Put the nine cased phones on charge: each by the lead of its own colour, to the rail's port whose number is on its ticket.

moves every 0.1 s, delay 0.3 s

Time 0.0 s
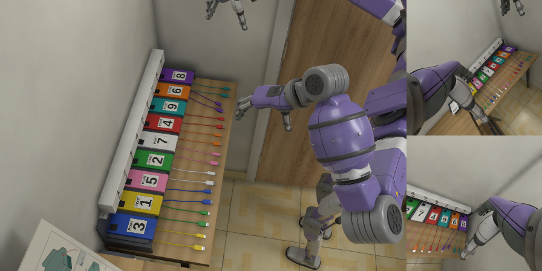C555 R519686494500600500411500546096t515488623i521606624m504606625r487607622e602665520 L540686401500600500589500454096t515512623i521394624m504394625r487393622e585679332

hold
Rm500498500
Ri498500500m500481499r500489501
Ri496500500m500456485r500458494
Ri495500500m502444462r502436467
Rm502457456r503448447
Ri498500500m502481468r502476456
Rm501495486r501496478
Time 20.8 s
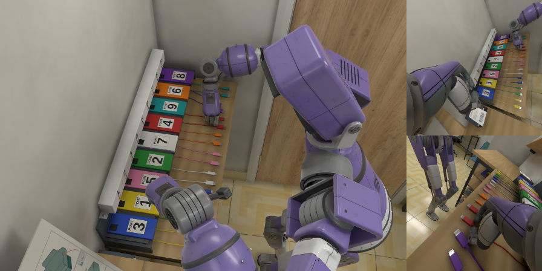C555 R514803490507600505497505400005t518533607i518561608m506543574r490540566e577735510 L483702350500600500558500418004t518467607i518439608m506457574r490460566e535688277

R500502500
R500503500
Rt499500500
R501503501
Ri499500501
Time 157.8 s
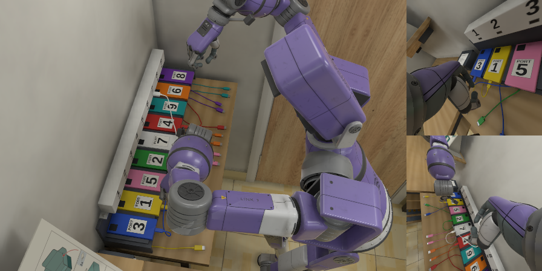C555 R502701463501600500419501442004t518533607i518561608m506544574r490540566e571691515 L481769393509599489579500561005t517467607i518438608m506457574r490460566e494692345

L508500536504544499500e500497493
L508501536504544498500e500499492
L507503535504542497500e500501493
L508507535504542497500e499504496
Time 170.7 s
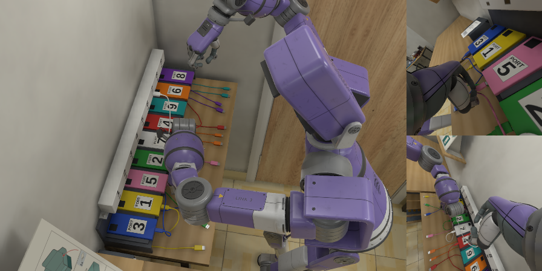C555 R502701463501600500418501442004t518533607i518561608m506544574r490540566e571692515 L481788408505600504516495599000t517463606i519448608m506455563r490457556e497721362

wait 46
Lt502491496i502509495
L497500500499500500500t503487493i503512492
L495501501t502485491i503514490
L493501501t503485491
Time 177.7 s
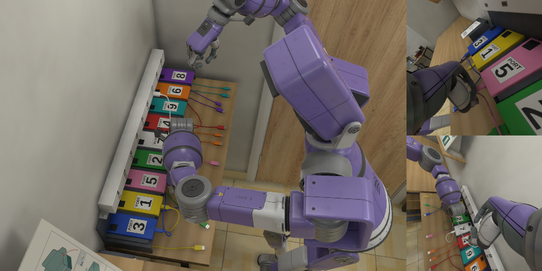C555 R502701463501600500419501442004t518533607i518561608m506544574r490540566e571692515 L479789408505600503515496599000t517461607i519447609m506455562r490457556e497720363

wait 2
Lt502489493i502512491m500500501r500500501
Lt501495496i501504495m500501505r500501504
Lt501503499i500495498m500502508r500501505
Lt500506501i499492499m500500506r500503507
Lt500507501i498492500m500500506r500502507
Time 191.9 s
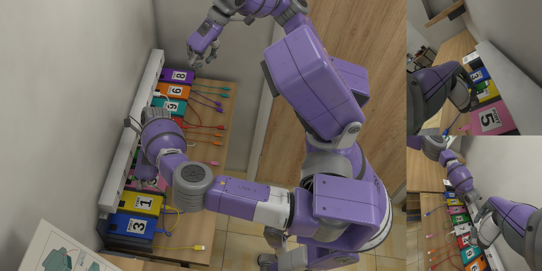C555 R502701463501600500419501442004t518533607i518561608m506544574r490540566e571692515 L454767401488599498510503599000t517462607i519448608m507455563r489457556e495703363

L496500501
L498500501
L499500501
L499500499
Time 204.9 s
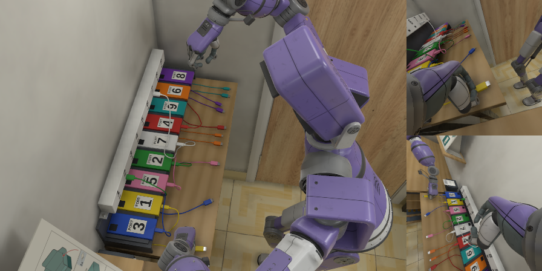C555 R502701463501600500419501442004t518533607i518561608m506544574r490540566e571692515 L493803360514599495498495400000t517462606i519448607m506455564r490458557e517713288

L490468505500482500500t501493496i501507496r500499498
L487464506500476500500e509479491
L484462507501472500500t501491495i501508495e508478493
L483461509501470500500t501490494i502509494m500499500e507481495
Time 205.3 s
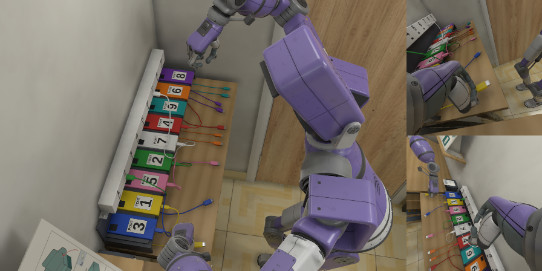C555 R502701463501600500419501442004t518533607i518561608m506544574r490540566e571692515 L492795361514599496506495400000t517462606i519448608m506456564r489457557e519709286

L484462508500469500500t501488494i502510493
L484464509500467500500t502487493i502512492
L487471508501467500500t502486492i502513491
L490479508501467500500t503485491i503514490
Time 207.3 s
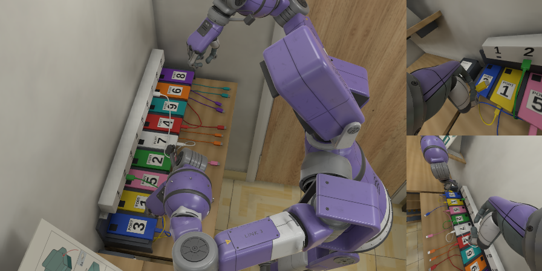C555 R502701463500600500418501442004t518533607i518561608m506544574r490540566e571692515 L467765378491599511568498573000t517462606i519448608m506455563r490457556e497699319

L483503507499477500500e496495530
L482503505500483500500e497494525
L481503504500487501500e498496521
L484502503500491501500e499500515
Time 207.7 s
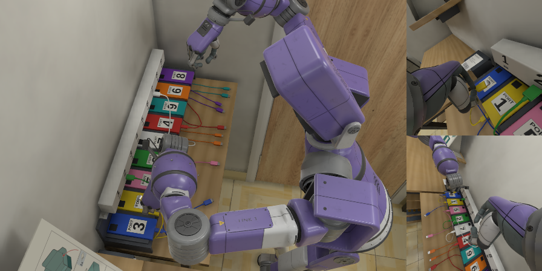C555 R502701463501600500418501442004t518533607i518561608m506544574r490540566e571692515 L462767381487599506530498595000t517462606i519448608m506455563r490457556e493701334

L490500502500495500500
L495501501500497500500t502487493i503512492
Lt502491496i502509495m500500499
L499500500t501493497i501507496
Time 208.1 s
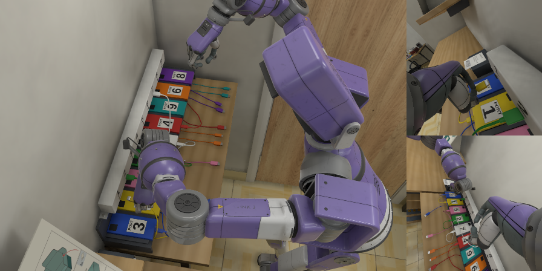C555 R502701463501600500418501442004t518533607i518561608m506544574r490540566e571692515 L454768383486599502509499600000t517462606i519448608m506455563r490457556e493700343

Lt501493496
hold
Lm500500501
hold
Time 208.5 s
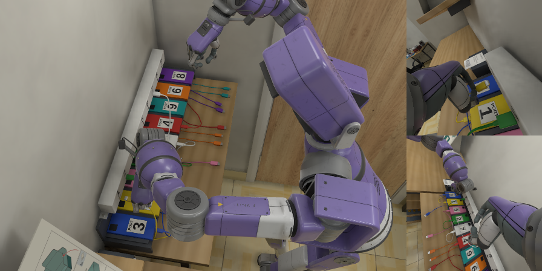C555 R502701463501600500419501442004t518533607i518561608m506544574r490540566e571692515 L453768384486599502506499600000t517462607i519448609m506455562r490457556e493700344

hold
L499500500501500500500
L498500500
L497500500501500500500
L496500501502500500500
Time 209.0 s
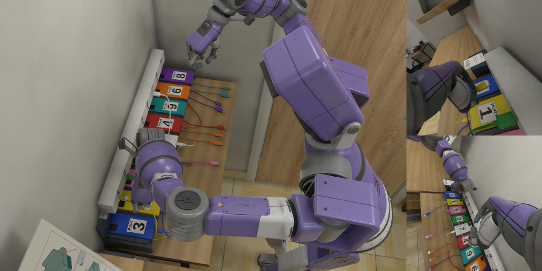C555 R502701463501600500419501442004t518533607i518561608m506544574r490540566e571692515 L453768384486599502506499600000t517462607i519448609m506455563r490457556e493700344

L496500501
L496500500501500500500
L496500501501501500500
L496500501
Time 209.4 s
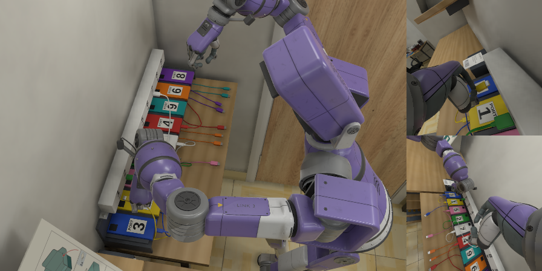C555 R502701463501600500418501442004t518533607i518561608m506544575r490540566e571692515 L451768384486599505506496600000t517462607i519448609m506455563r490457556e493700344

L496500501
hold
hold
L499500499
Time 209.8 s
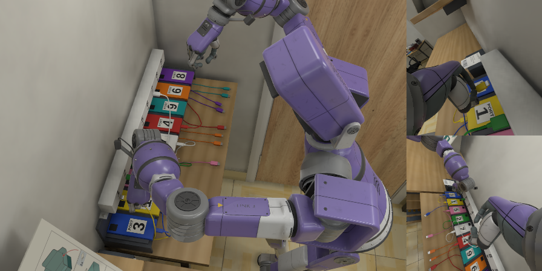C555 R502701463501600500418501442004t518533607i518561608m506544574r490540566e571692515 L450768384486599506507495600000t517462607i519448609m506455563r490457556e493700344

hold
L499499500
L499498501
L499497501500500499500t502492496i502508495
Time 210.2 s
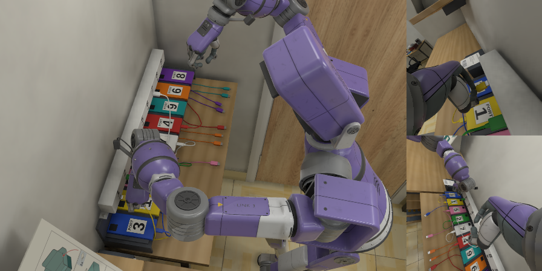C555 R502701463501600500419501442004t518533607i518561608m506544574r490540566e571692515 L449768384486599506507495600000t517462607i519448609m506455563r490457556e493701345

L499496500t502490495i502509494
L499495500500501499500t502489494i502511493
L498494499t503487493i503512492
L498494499500501499500t503486492i503513491
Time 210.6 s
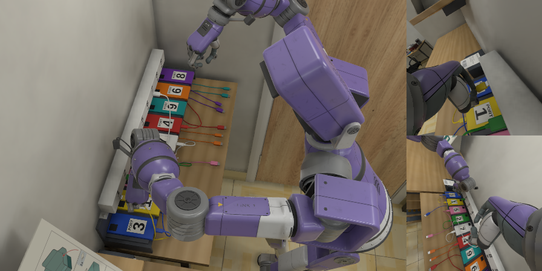C555 R502701463501600500419501442004t518533607i518561608m506544574r490540566e571692515 L449767384487599506507495600000t517462607i519448609m506455563r490457556e493700345

Lt503485490i503514489
L499498500
hold
Li503514490
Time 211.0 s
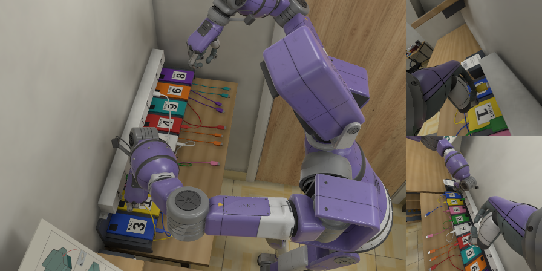C555 R502701463501600500419501442004t518533607i518561608m506544574r490540566e571692515 L449766384488599506508495600000t516462607i519448609m506455563r490457556e493699344

hold
L498498500
L496498501
L495498501500499501500
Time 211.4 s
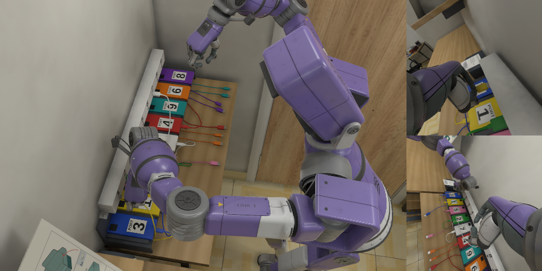C555 R502701463501600500419501442004t518533607i518561608m506544574r490540566e571692515 L449765384489599506509495600000t516462607i519448608m506455563r490457556e493699344

L493498501
L491499501
L490499502
L490500502
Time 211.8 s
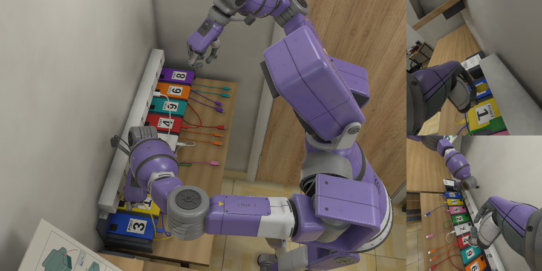C555 R502701463500600500419501442004t518533607i518561608m506544574r490540566e571692515 L448765384488599505508496600000t515462607i519448609m506455563r490457556e493699345

L489499503
L487499503
L487500503
L486499502
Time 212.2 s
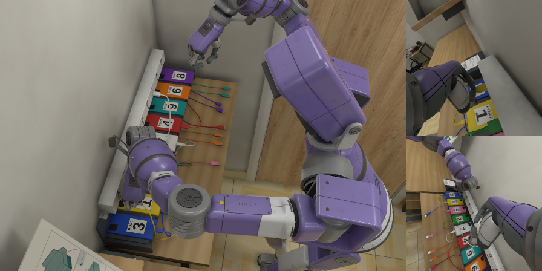C555 R503701462500600500419501442004t518533607i518561608m506544574r490540566e571692515 L447765384489599505508496600000t514462607i519448609m506455563r490457556e493700346

L484499502
L482499502
L496502500500500500500
L495503501
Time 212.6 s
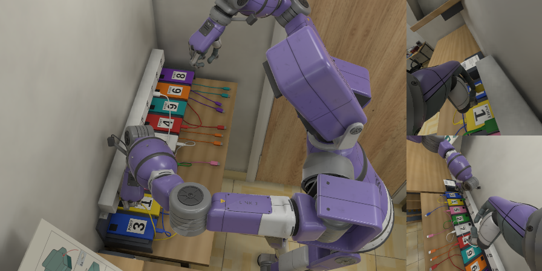C555 R503701462500600500419500442004t518533607i518561608m506544574r490540566e571692515 L447765385489599505508496600000t514461607i519448609m506455563r490457556e493700347

L495503501500500498500
hold
L494501501
hold
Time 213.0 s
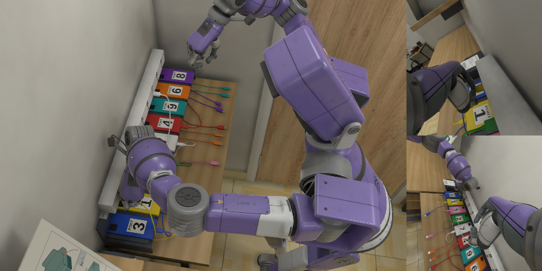C555 R502701463501600500419501442004t518533607i518561608m506544575r490540566e571692515 L447766385489599505508496600000t514461607i519447609m506455563r490457556e493700347

L495501501
L499501501
L501501500
hold
hold
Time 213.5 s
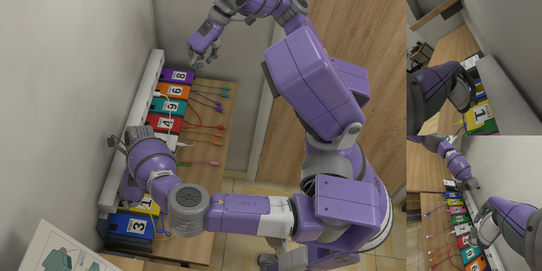C555 R502701463500600500419501442004t518533607i518561608m506544575r490540566e571692515 L447766385489599505508496600000t514461607i519447609m506455563r490457556e493701347

hold
Lt504486491i503514490
Lt503492495i501507494m500501504r500502503
Lt503501498i500497498m500501506r500501506
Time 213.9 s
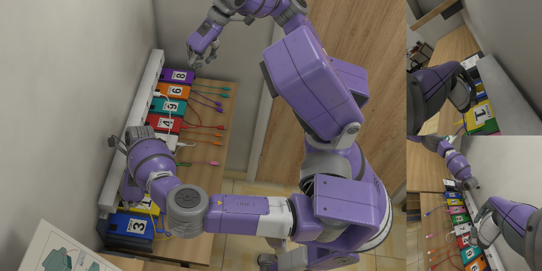C555 R502701463501600500418501442004t518533607i518561608m506544574r490540566e571692515 L447766385489599505508495600000t515462607i519448609m506455563r490457556e493701346

Lt502505500i499492499m500501506r500502509
Lt502506501i499491500r500501506
Lt501506501m500500502r500501505
Lt501504501i500498501m500500502r500501502
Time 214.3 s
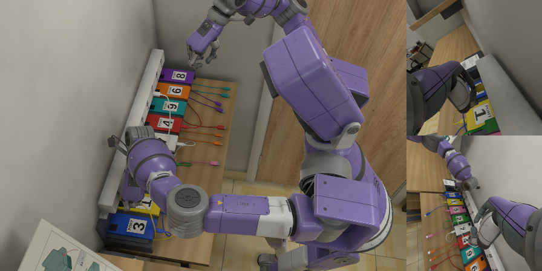C555 R502701463501600500418501442004t518533607i518561608m506544575r490540566e571692515 L447766385490599505508495600000t516462606i519446607m506456567r490458560e493701346

Lt501501500m500500502
Lt500499500m500500502
Lm500500504
L501499500
L502496500m500500502
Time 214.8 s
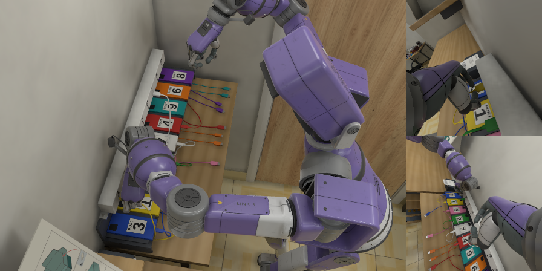C555 R502701463501600500418501442004t518533607i518561608m506544574r490540566e571692515 L447766385490599505508496600006t518468607i518439608m506456571r490460566e493701346

L503493500500502500500
L506492500500505500500
L510493501500511500500
L515498502500520500500
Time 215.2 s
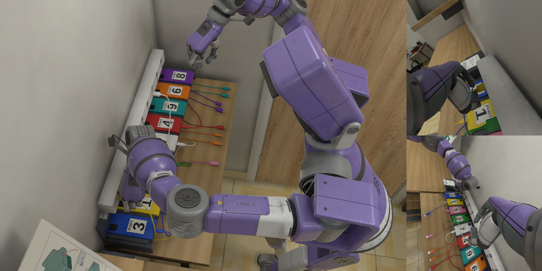C555 R502701463501600500419501442004t518533607i518561608m506544575r490540566e571692515 L448764385490599505509496599005t518467607i518439608m507456574r490460566e493700346

L520504503500529500500e502491477
L523509504500536500500e503492474
L525510505500539500500e505493470
L526509506501541500500e506496470
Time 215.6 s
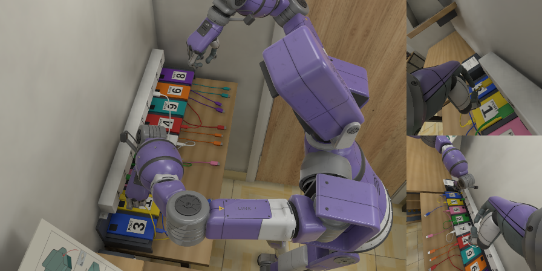C555 R502701463501600500419501442004t518533607i518561608m506544575r490540566e571692515 L454764386491599508537496593004t518467607i518439608m507456574r490460566e493696338

L525506507501542500500e507496470
L525505507501542499500e509496468
L524502507501542499500e510496469
L523500507501542500500e512496469
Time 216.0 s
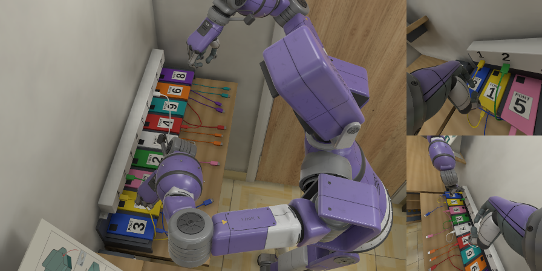C555 R502701463501600500419501442004t518533607i518561608m506544574r490540566e571692515 L464767388496599512578496562004t518467607i518439608m507456574r490460566e495695329

L523504507501543499500e512499471
L522505507501542499500e512500474
L523515507501542499500e510505478
L524523507501542499500e507507485
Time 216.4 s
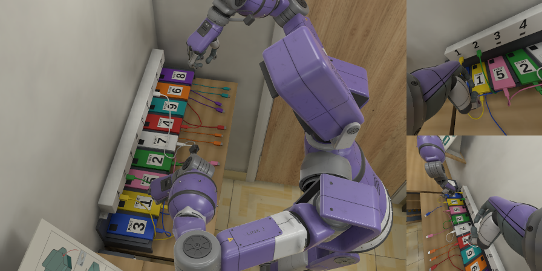C555 R502701463501600500419501442004t518533607i518561608m506544574r490540566e571692515 L474768391504599512600495503004t518467607i518439608m507456574r490460566e499693316

L526532506501541499500e502509494
L526537506501539499500e498512501
L523537506501534499500e496519504
L518535504501527499500e496522506
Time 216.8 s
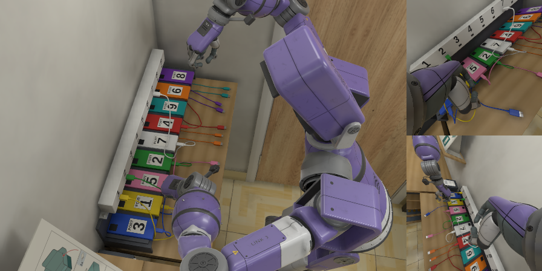C555 R502701463501600500419501442004t518533607i518561608m506544574r490540566e571692515 L485775394512599507582494443004t518467607i518439608m507456574r490460566e503694307

L513531502500519499500e495518508
L506521502500510500500e496511507
L503515501500504500500e498508505
L501508500
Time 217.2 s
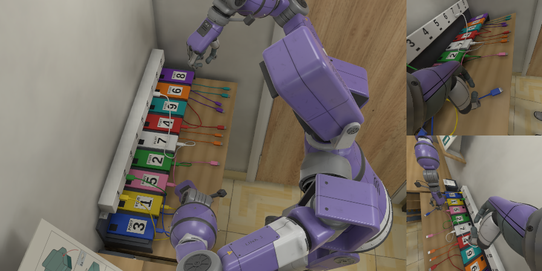C555 R502701463501600500418501442004t518533607i518561608m506544575r490540566e571692515 L495791396516599502548494412004t518467607i518439608m507456574r490460566e501702309

L500503500
hold
hold
hold
